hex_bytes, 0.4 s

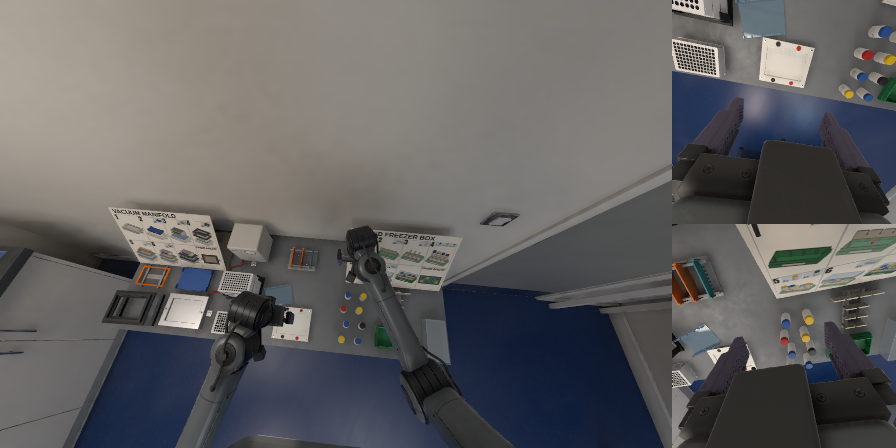R 68 774 235, 0 100 0, 100 0 -9, 94. L -185 728 51, 0 100 0, 100 0 -9, 94. Base. Camera 1039, 0 89 45, 100 0 0

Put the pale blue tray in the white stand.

8008008008008008000008008008008008008000008577D3801
